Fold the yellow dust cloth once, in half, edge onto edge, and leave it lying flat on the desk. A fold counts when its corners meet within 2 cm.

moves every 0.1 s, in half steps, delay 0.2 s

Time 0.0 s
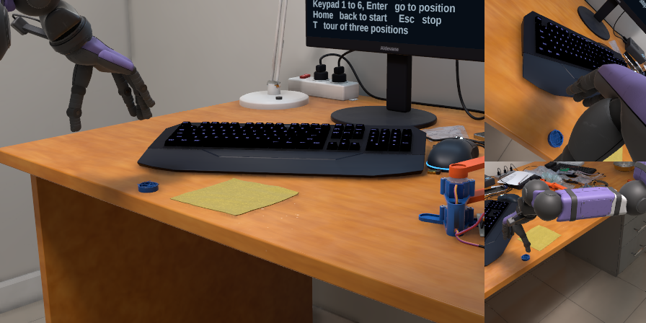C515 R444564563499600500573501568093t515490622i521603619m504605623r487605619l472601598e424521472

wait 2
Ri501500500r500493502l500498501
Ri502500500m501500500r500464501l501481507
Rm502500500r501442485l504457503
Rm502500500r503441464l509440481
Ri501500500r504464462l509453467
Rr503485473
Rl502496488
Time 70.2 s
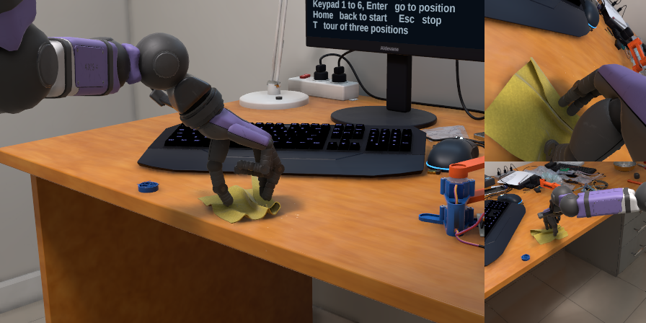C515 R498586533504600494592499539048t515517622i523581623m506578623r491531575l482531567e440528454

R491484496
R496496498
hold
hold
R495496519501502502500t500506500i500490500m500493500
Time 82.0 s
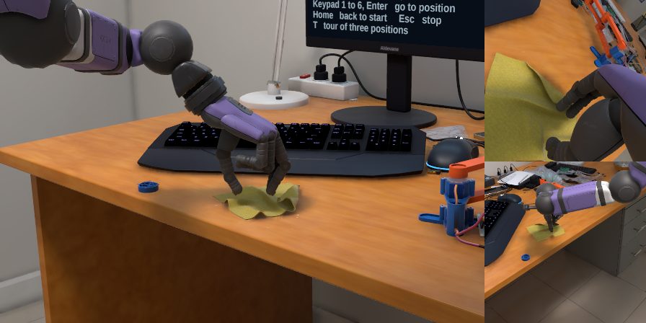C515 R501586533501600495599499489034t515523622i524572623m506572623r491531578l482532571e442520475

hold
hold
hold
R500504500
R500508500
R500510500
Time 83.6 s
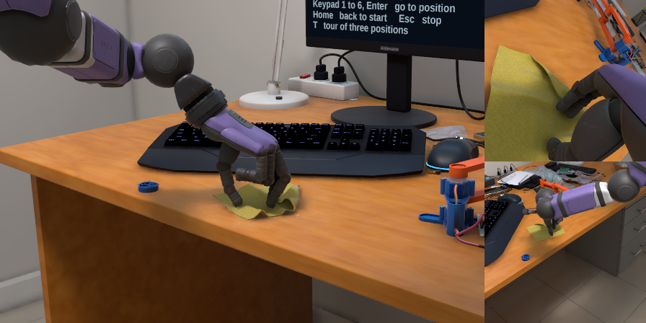C515 R501590533500600495599499488034t514523622i524572623m506572623r491531578l482532571e442519475

hold
Rt500501500
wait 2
R500502500
R500506500
hold
Rt502500501
hold
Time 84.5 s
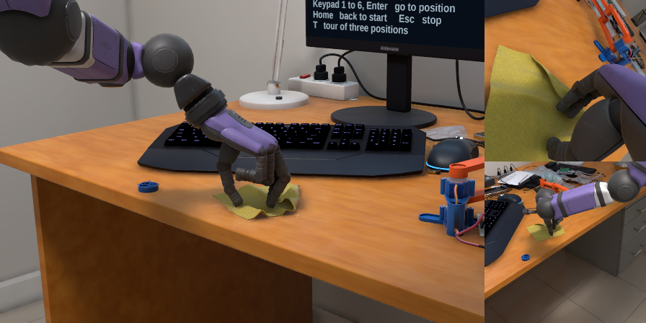C515 R501590534500600495599499488034t514523622i524572623m506572623r491531578l482532571e442519475

hold
Rt501489500i498507500m498505500
Rm498507501
Rt500489501i498507500m499507501
Rt499489502i499507500m500507501
Ri500507500m500507501
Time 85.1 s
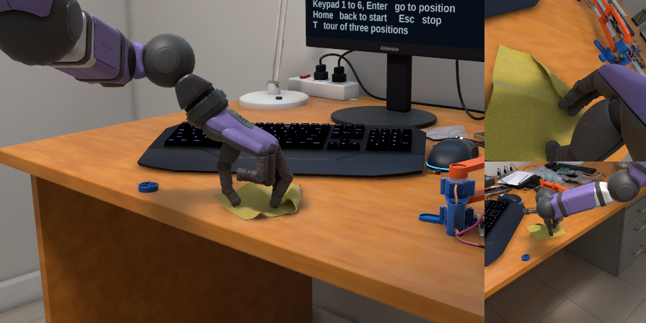C515 R501590534500600495599499488046t514517621i522579623m504579623r491531578l482532571e442519475

Rt500492501i500507500m500507501
Ri500507499m500507500
Rt500493500i500507499m500507500
Rt500493500i500507499m500507500
Rt500492501i500507499m500507500
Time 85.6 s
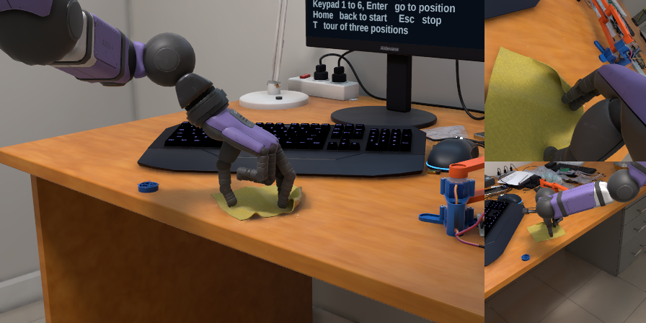C515 R501590534500600495599499488063t513512622i521590622m504590624r491531578l482532571e443519475

Rt500491501i500507499m500507500
Rt500490501m500507499
Rt500489500i500503499m500507499
Rt500488499i500503499m500507499
Rt500488499m500507499
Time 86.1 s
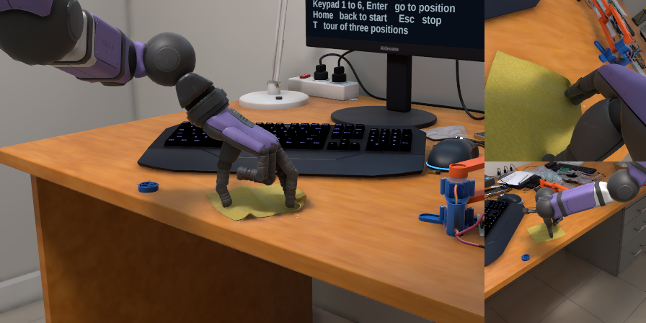C515 R501590534500600495599500488082t511503623i521599620m504601624r491531578l482532571e443519475

Rt500491499i500503499m500507498
Ri500503499m500507498
Rm500507498
Ri501503499m500507498
Rm500506498
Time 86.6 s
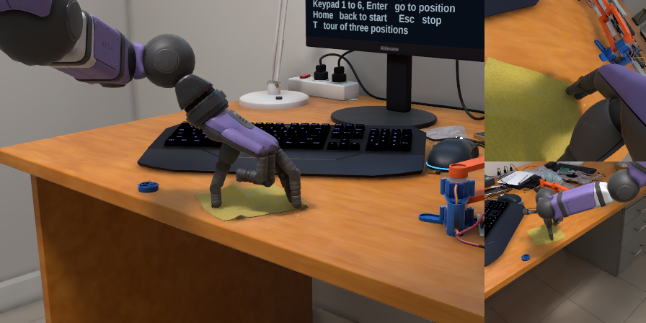C515 R501590533500600495599499488093t510491622i522603619m504612621r491531578l482532571e442519475

R499500498i500503499
R499492498i500503499
R499484498i500503499
R500482500500494500500i500503499m500501500
R500484500500490500500i500503499
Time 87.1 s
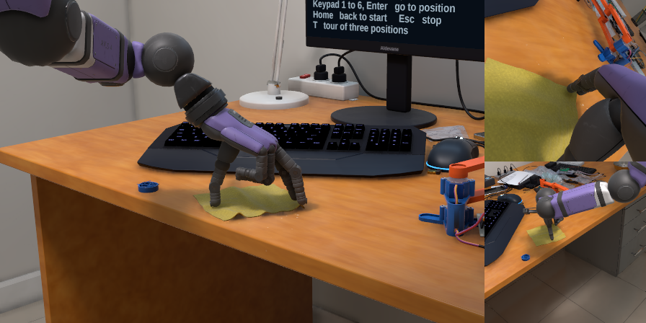C515 R501588533500600495599499488093t511490622i522608617m504618619r491531578l482532571e442519475

R500482496500484500500i500503499
Ri500503499
R501496497i500503499
Ri500503499
Ri500503499
